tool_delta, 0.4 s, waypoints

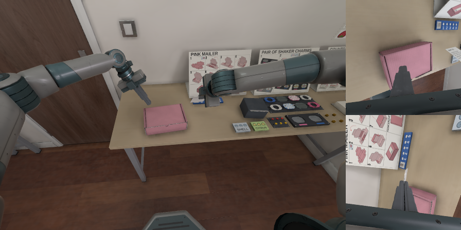R 144 458 533, -7 77 64, 8 64 -76, 0. L -132 507 546, 44 90 -6, 89 -43 16, 0. Base. Head -5 48. Camera 657, 0 75 67, 100 0 0

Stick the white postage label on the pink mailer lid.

R377494505500496496499 L500500500500500500501 B500500500
